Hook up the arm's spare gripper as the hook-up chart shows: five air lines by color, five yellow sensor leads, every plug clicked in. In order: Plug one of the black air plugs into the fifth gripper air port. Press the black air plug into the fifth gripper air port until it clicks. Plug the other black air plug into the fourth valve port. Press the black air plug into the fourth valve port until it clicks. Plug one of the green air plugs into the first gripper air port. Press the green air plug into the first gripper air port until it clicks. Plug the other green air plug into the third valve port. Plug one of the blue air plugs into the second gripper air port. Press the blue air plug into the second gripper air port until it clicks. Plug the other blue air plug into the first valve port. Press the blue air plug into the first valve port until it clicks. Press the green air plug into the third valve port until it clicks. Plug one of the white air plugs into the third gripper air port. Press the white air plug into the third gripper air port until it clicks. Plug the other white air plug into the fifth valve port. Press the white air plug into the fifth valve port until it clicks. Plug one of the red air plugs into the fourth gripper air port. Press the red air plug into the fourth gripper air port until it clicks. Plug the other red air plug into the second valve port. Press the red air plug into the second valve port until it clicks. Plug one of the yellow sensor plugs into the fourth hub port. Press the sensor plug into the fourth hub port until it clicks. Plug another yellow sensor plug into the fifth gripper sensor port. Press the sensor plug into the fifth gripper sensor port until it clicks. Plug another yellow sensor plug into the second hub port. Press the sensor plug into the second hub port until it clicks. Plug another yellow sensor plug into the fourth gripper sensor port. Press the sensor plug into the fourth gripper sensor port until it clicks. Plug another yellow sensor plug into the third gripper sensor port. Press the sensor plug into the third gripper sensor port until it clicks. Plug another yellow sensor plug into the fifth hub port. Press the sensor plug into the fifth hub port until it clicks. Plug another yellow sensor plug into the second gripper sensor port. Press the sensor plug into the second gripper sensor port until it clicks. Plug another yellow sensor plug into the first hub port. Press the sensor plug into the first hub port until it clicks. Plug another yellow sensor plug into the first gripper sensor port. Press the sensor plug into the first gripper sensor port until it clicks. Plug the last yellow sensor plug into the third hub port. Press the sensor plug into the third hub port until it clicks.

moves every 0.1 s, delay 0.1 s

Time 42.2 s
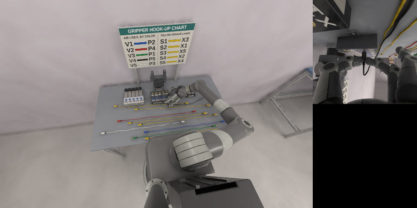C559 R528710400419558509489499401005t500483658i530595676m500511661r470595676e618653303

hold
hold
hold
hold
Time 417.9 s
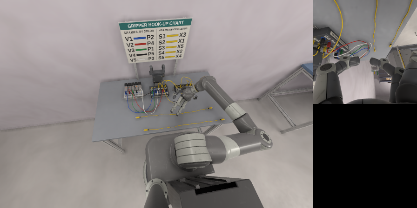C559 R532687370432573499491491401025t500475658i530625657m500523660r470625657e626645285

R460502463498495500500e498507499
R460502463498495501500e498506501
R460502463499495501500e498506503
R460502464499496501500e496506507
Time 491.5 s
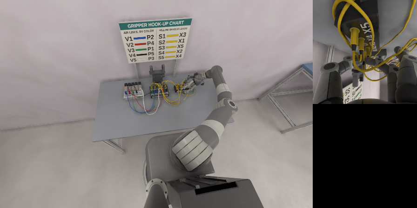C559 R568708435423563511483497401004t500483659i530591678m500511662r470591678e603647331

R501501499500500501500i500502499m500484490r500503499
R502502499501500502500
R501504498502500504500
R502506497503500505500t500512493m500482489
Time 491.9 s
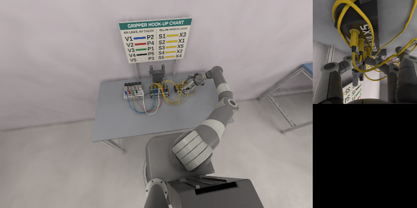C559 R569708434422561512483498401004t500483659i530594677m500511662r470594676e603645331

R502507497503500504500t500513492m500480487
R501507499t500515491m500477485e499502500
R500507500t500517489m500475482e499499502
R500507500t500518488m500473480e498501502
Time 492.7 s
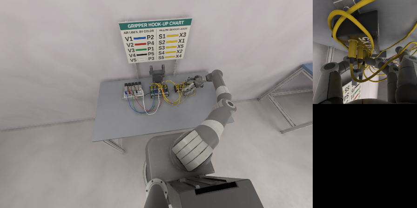C559 R569712434419557514483500401004t500483660i530594677m500510662r470594676e602648332

R500502499i500501499m500471479r500501500
R500500499t500513491i500509495m500480486r500509496
R499500500499500498500t500502496i500520489m500497494r500520489
R497499500498500495500t500495499i500527483m500509498r500523486e503497499
R496498501496500490500t500494499i500519487m500511498r500520486e503495499
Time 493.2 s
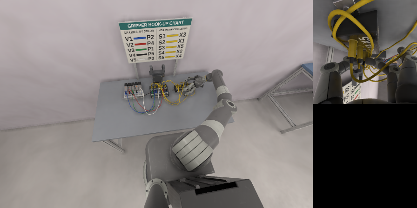C559 R569712434420558514483500401004t500482659i530602672m500510661r470603673e603648331

R495497502495500488500t500494500i500513490m500512501r500513490e503491500
R495497502496500490500m500505501r500508493e501494502
R496498501497500493500t500499500e500497502
R498499501499500496500m500499500r500501499
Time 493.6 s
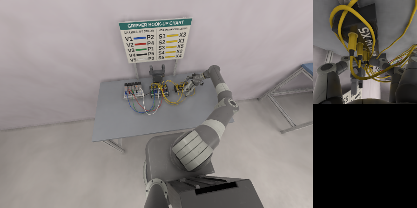C559 R568711434430570510483496401021t500477658i530624658m500521660r470624658e604645331

Rt500501500r500502498
Rr500503497
hold
hold
R500499498t500504500m500496500r500502498
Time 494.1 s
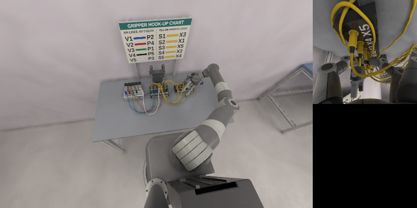C559 R567711434432573509483496402020t500477658i530625657m500521660r470622659e604645331

R500499497t500505500m500495500
R500500498
Rt500504500m500495500
Rt500503500m500495500
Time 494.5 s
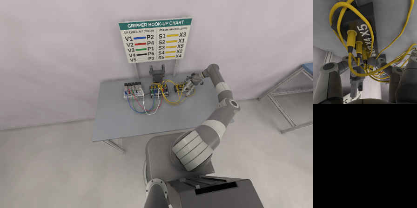C559 R567711434432573509483496402011t500482658i530625657m500516660r470621660e605645330

Rt500498500m500495500
R500501500t500502499m500495498
R500502501t500509494i500496503m500485491r500499500
R500504502t500516490i500493506m500477484r500496503
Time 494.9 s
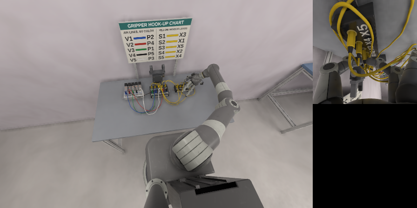C559 R567711434432573509483496402007t500482658i530625657m500513660r470621660e604645330

R500506502t500517490i500493506m500474483r500493505
R500509501i500492506r500494504
R500512500i500492506r500496503
R500512500i500492506
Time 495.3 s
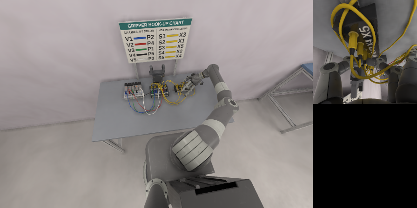C559 R567712435432573509483497402006t500483657i530616664m500513659r470608670e604645332

R499510500t500517490i500492505m500474483r500501499
R500506499i500492505
R500503499i500492505
R500500499i500492504
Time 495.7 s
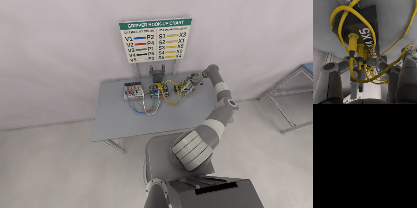C559 R567713435432573509483496402006t500484657i530606671m500513659r470605672e603645332

R500498500
R500498500
Rt500515492i500494503m500477486r500504498
Rt500511494i500492504m500482490r500502499
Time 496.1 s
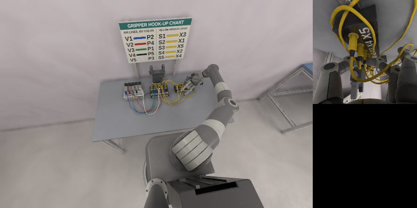C559 R567712434432573509483496402005t500484658i530599674m500513660r470603673e603645331

Rt500509496m500486493
Ri500496501r500501499
R499499500t500509495i500500499m500486492r500502499
Ri500502499
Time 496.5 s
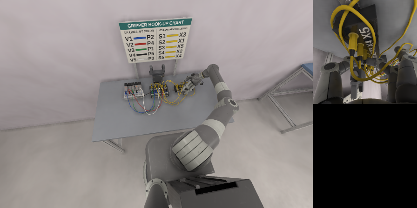C559 R567712434432573509483496402005t500484658i530592678m500513660r470605672e603645331

Rt500505496i500510496m500491494r500509494
Rt500497499i500517491m500502498r500509494
Rt500492501i500520488m500509500r500514489
Rt500491501i500516490m500510500r500510492
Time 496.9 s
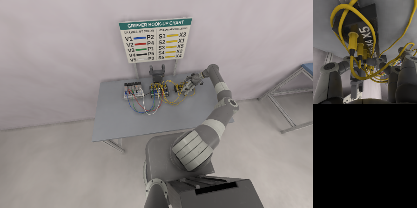C559 R567712434432573509483496402007t500483657i530604672m500513659r470611668e604645331

Rt500492500i500515489m500509501r500508494
Rt500496499i500511492m500504500
Rt500499499i500509493r500506495
Rr500505496
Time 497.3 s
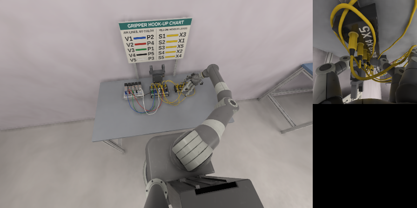C559 R567712434432573509483496402024t500475658i530622659m500523660r470617663e604645331

R501499499r500505496
R502498499r500505496
R504495499r500505496
R506492500
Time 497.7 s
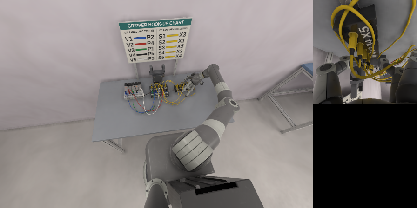C559 R568711434432573509483496402024t500475657i530625657m500523660r470622660e604645331

R509486499
R512479498r500502498
R515472497t500501500
R516467498
